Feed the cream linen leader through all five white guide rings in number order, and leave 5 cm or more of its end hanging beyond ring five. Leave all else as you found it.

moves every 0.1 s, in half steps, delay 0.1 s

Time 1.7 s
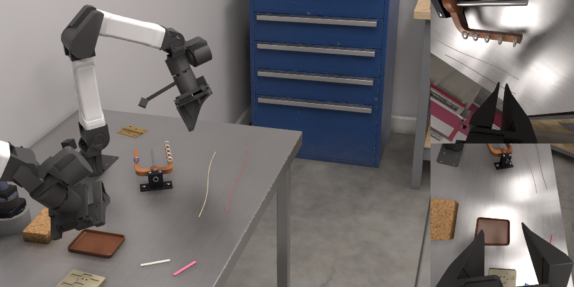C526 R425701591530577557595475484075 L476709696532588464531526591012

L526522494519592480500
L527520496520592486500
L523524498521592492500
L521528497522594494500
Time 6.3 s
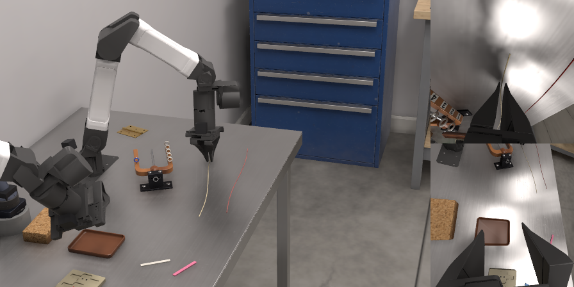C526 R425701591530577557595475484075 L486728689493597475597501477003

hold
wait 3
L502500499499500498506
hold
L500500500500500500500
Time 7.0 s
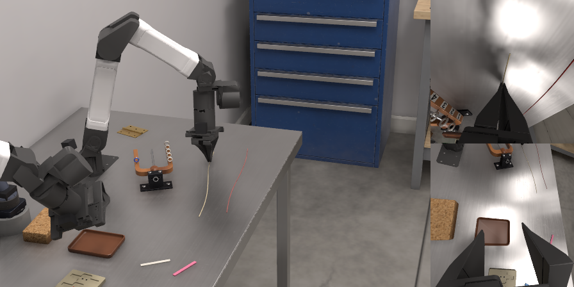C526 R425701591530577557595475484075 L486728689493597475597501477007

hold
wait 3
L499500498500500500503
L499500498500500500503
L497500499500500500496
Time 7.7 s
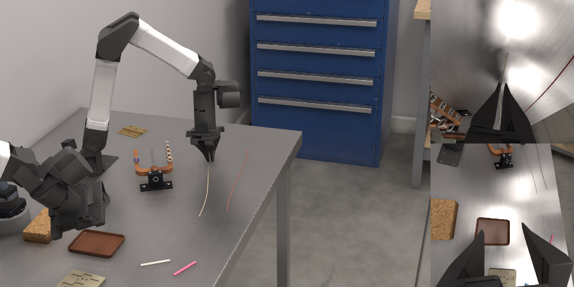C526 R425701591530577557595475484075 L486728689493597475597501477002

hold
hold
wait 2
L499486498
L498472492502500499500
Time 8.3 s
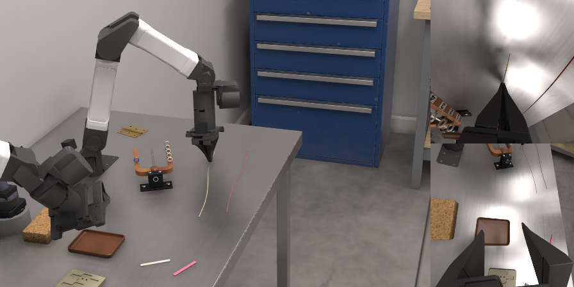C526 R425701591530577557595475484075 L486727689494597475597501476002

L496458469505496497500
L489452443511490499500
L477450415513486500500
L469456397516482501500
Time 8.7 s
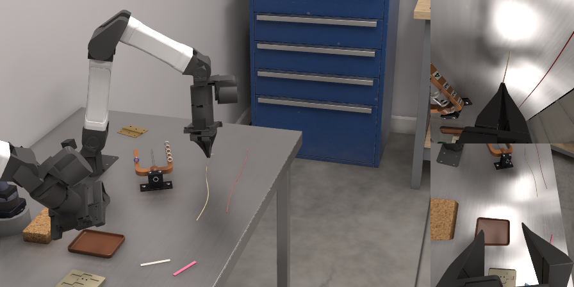C526 R425701591530577557595475484075 L485719679495598480598501481002

L463466385518482500500
L460476379518484500500
L458484380515484499500
L455490386515484499500
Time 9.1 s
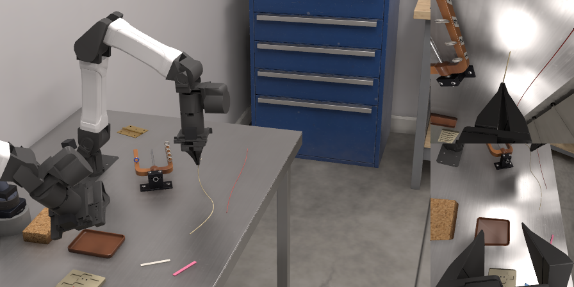C526 R425701591530577557595475484075 L477714654497600491600502492002

L446494410518482500500
L440496444518480500500
L442498490520480499500
L451500523520480499500
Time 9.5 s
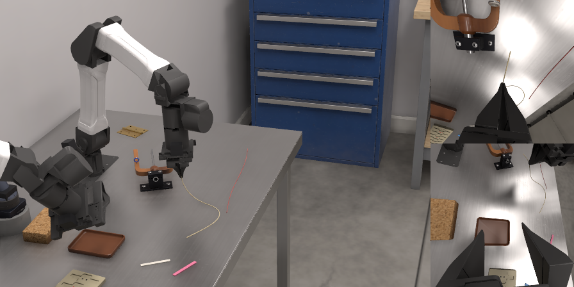C526 R425701591530577557595475484075 L468714645497600500600503503002

L469500541517482499500
L485502543513486498500
L493502532
L496502520
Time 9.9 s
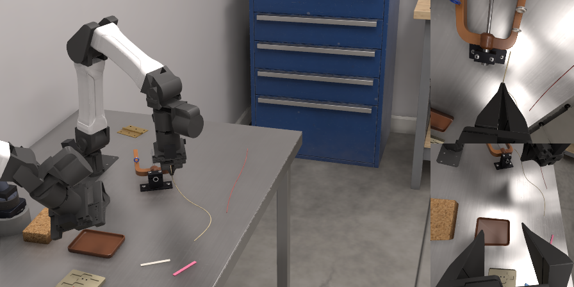C526 R425701591530577557595475484075 L464714652498600508599501512002

hold
L501500506
hold
hold
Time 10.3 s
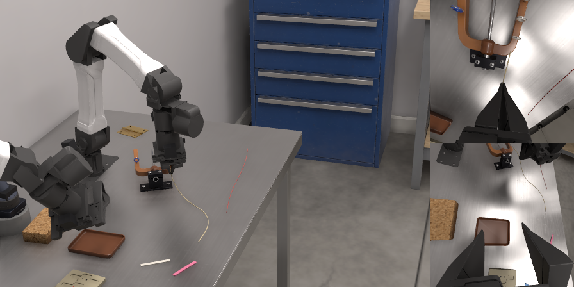C526 R425701591530577557595475484075 L463715653497600508599502512002

L500504513510504502500
L498508523519506502500
L498510523520504504500
L500506518514504502500
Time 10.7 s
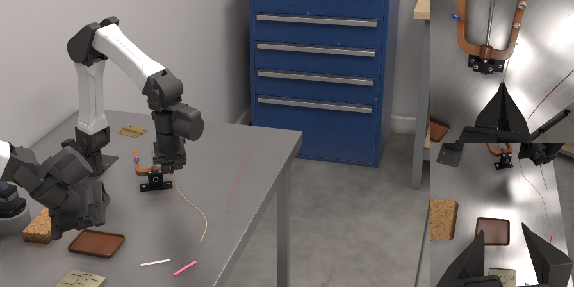C526 R425701591530577557595475484075 L463716656496599517599502511002

L500504509
hold
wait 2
L502500504497498499500
L503498507496496500500
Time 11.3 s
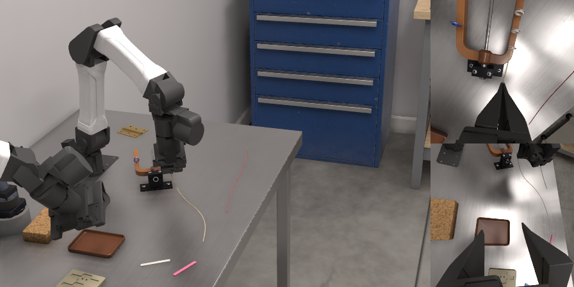C526 R425701591530577557595475484075 L463716657496598519599502510002

L503498510
L502498514499500498500
L501500520
L500500524
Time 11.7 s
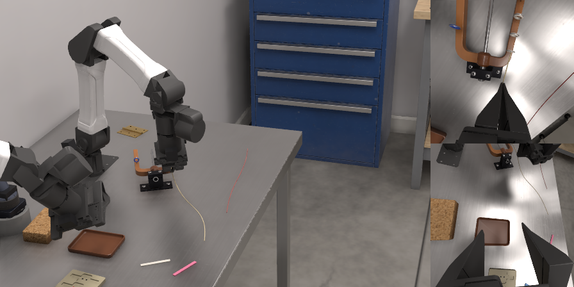C526 R425701591530577557595475484075 L463716659496598518599502512002

L498500528
L498500528
L498500528
L497502526
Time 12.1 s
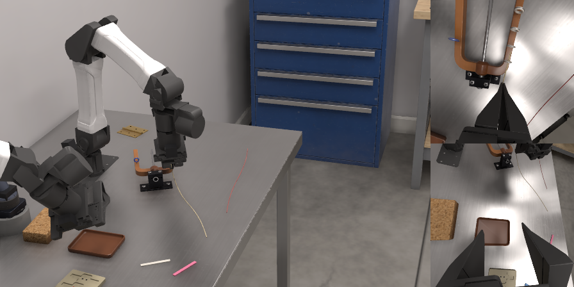C526 R425701591530577557595475484075 L463716664496598517599502512002

L497500526
L498500528
L500498527
L499500525
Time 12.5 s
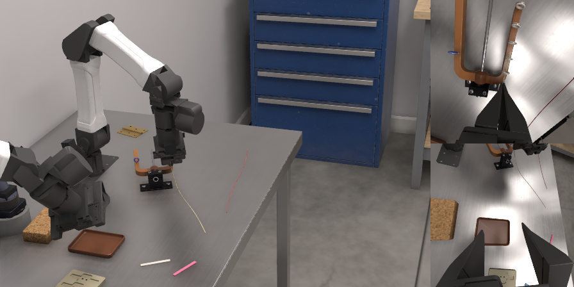C526 R425701591530577557595475484075 L462716669496598517599502512002

L500500518
L500500513
hold
hold
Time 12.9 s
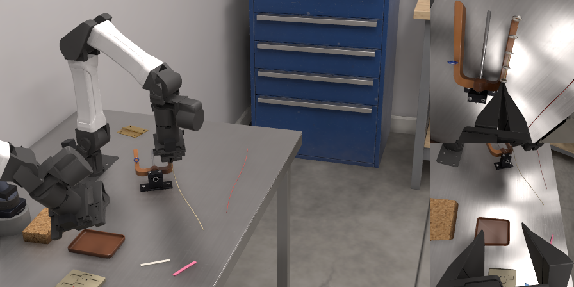C526 R425701591530577557595475484075 L461716672496598517599502512002

hold
L504500503500502500525
hold
hold
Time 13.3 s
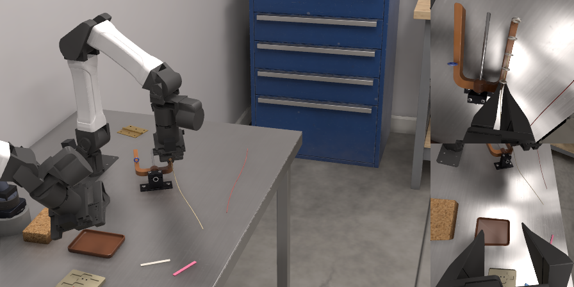C526 R425701591530577557595475484075 L462716672496598517599502511027

hold
L503498496500498500500
L507498472496494500500
L512502450492486502500
L515516444489484501500
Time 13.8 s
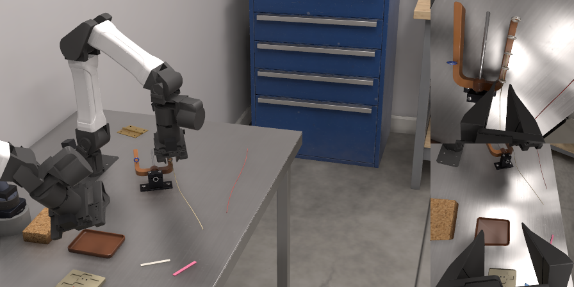C526 R425701591530577557595475484075 L462716669495599515599502514027

L513530454489484501500
L510542471491488500500
L504544485494490501500
L501534493
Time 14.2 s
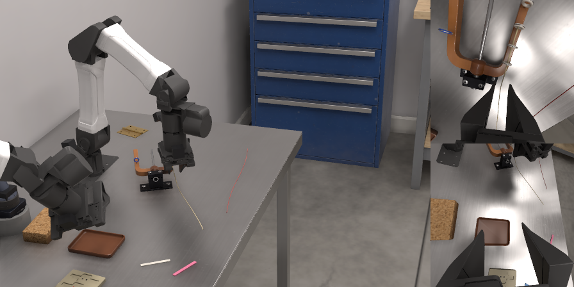C526 R425701591530577557595475484075 L465721662494599509597504522027

L498522496
hold
L499506498
hold
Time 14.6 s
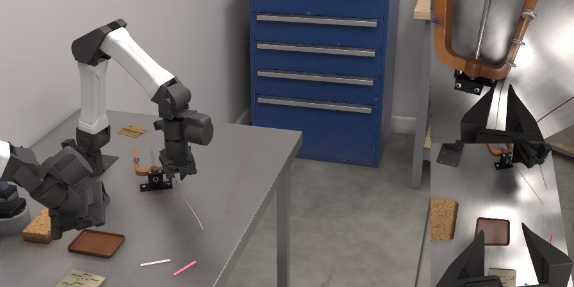C526 R425701591530577557595475484075 L465725661494599509597504523027

hold
L499502498498498501474
hold
hold
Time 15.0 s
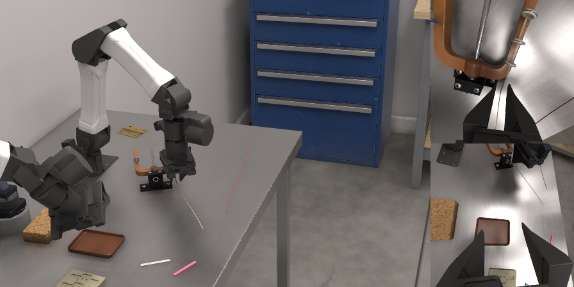C526 R425701591530577557595475484075 L465725661493599508597504524000

hold
hold
hold
L497496495485502496500
L497490490471504494500
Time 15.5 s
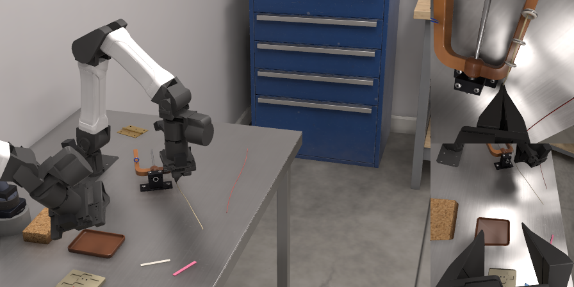C526 R425701591530577557595475484075 L465725661494600506597504523000

L497486490463506491500
L497486490461506492500
L496484491461506492500
L496484491461506492500
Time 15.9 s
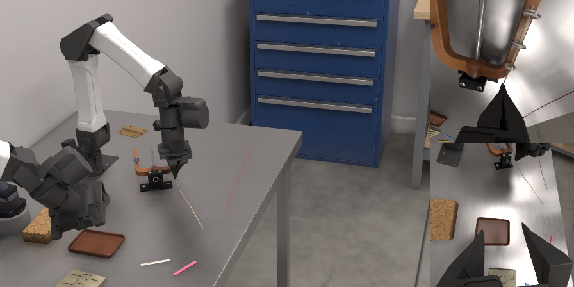C526 R425701591530577557595475484075 L464723659499598481598505519000

L496482491461506492500
L496482491461506492500
L497482490461506492500
L498482492463506491500
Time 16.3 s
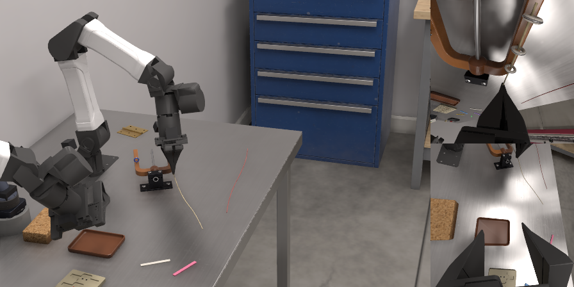C526 R425701591530577557595475484075 L463719658503591458599504515000

L497486495470504492500
L498490496478504495500
L498494496
hold
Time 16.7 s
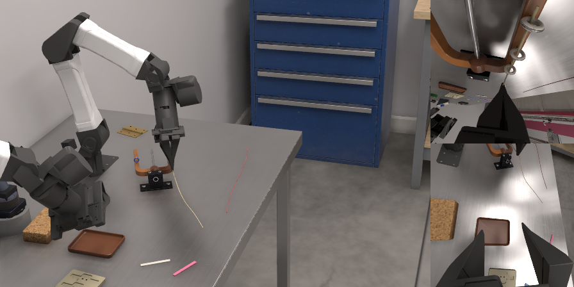C526 R425701591530577557595475484075 L463717657505583445599503513000

hold
hold
L494496512496502500500
L492492524492502502500
L490492534
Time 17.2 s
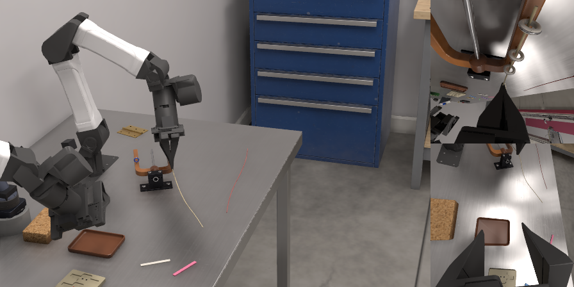C526 R425701591530577557595475484075 L462717660504582442599503512000

L492494535
L494498534
L496502529496500502500
L497502521
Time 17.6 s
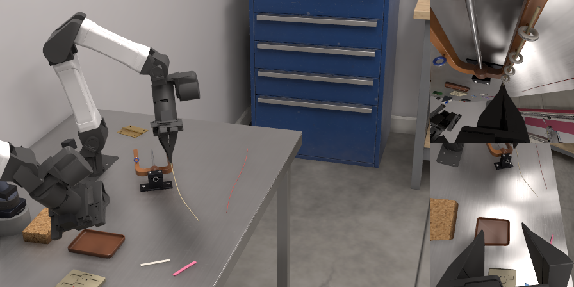C526 R425701591530577557595475484075 L461716666504581442599504513000

L499502512
hold
L500498500499502498500
hold
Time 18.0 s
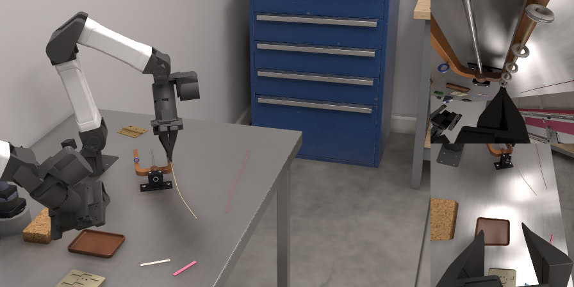C526 R425701591530577557595475484075 L461717667504581441599504512000

hold
L499498498498500501526
hold
hold
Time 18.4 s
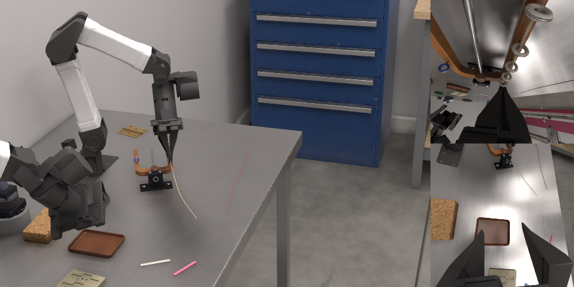C526 R425701591530577557595475484075 L461717667504581441599504513023

hold
L500500496507500501500
L505500491521498503500
L509500487533496504500
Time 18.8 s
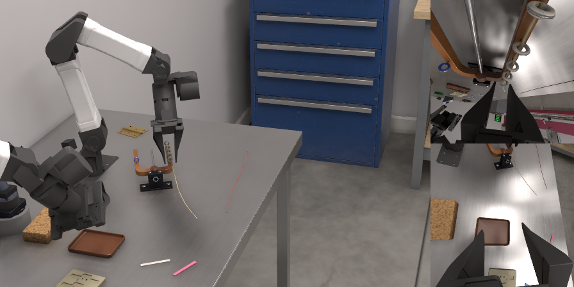C526 R425701591530577557595475484075 L461717667503584446599505513026

L511498481538494506500
L511500477538494506500
L511506472539492508500
L515516471538492506500
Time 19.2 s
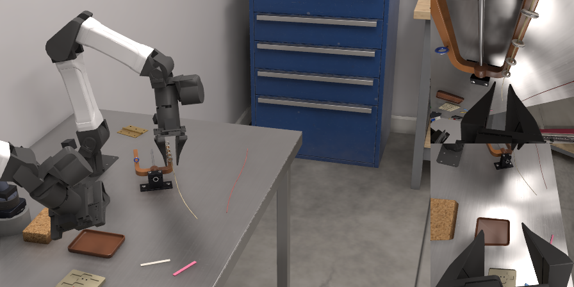C526 R425701591530577557595475484075 L463717662499596471598507518026

L517528470537494504500
L514536478532496502500
L507540488523496502500
L505534496516496501500
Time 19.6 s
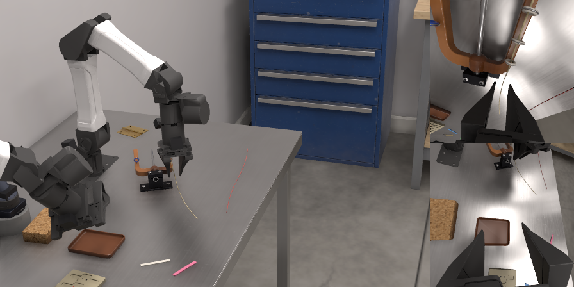C526 R425701591530577557595475484075 L465723659497599488598506521026

L502524499
L502514499504498500500
hold
hold
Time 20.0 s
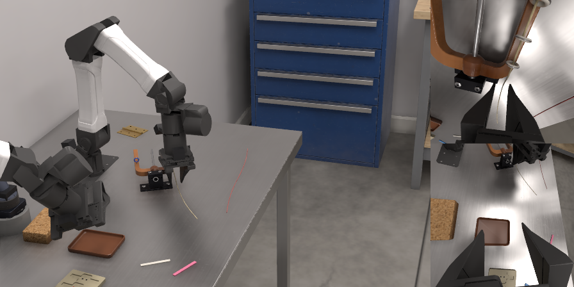C526 R425701591530577557595475484075 L465726658496600492597505522026

hold
L505506502500500500490
L508512503500500500474
L507510501
hold
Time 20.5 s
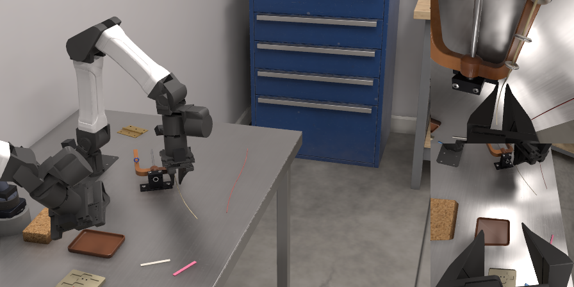C526 R425701591530577557595475484075 L466727659496600491597506522000

L503502501
hold
hold
L500486491485504496500
L497472484470506492500
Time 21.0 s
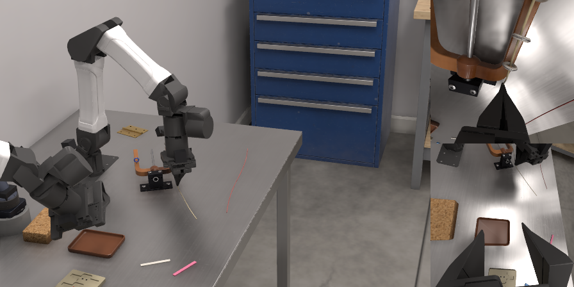C526 R425701591530577557595475484075 L466727658497599489598506521000

L494462483462508489500
L493462490460508490500
L490462498460508490500
L487462504461508492500
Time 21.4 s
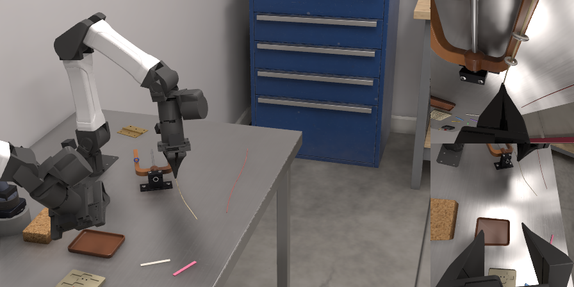C526 R425701591530577557595475484075 L465720656502593464599504516000

L485472516471506496500
L487484524481504498500
L486492536
L488496544496502500500
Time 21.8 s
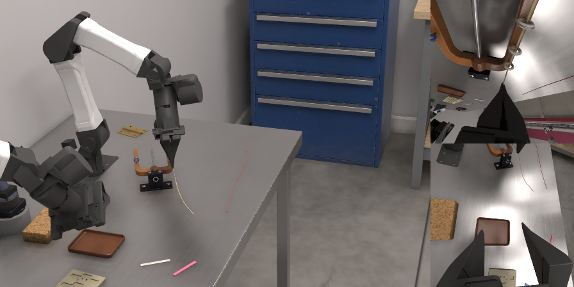C526 R425701591530577557595475484075 L463716660504588452599503513000

L488500545
L491502537
L492500526
L495500513
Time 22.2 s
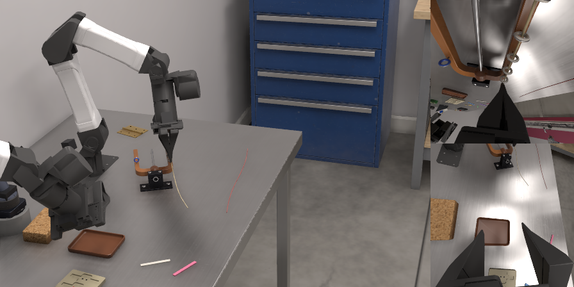C526 R425701591530577557595475484075 L461716668503587452599503513000

hold
hold
hold
L497500499498502501520
hold
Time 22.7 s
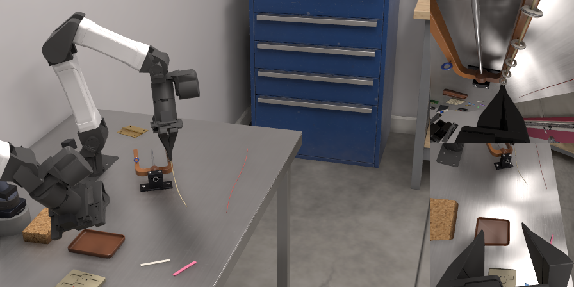C526 R425701591530577557595475484075 L461716669503587452599503513008

hold
hold
L500486500498500501510
L504462503499500498500
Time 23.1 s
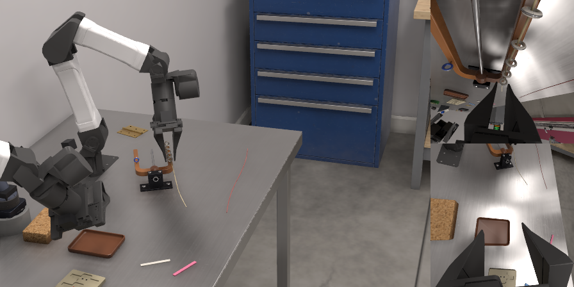C526 R425701591530577557595475484075 L461716669503587452599504513030

L504446509499498498511
L502442519499492498500
L500446533500484500512
L501452548501474502500
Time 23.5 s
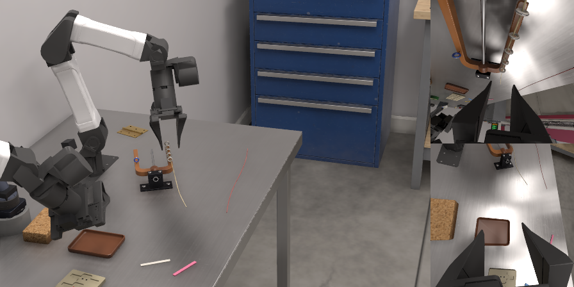C526 R425701591530577557595475484075 L462706672507587452598503518053

L502458561501466502511
L501462568501460502500
L499468572501460502508
L497476572501458502500
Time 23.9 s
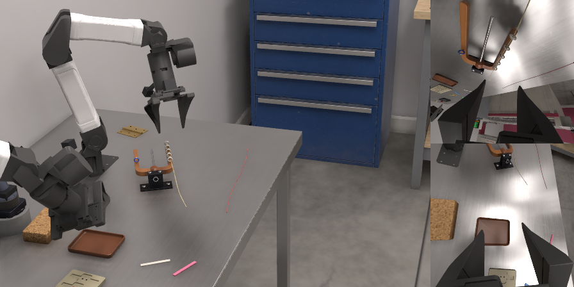C526 R425701591530577557595475484075 L462699684517588455591503541072

L499482563499464503503
L500490547499472503500
L500494529501484502500
L498498514501492502500
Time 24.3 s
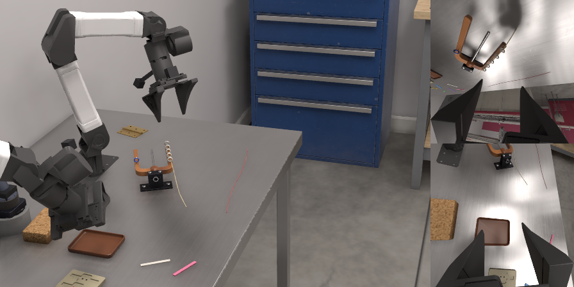C526 R425701591530577557595475484075 L462696694524588459582504557075

L498498505
hold
hold
hold
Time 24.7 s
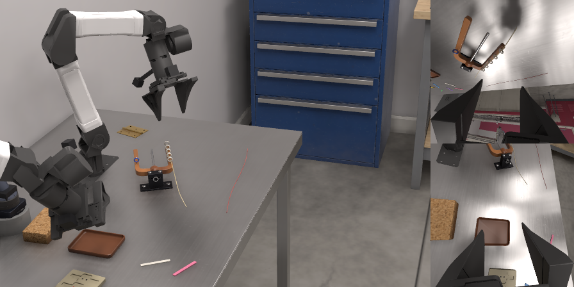C526 R425701591530577557595475484075 L462696694525588459581504558075

hold
hold
hold
hold
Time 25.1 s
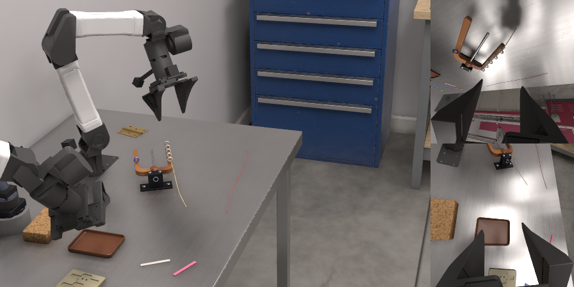C526 R425701591530577557595475484075 L462696694525588459581504558075

done
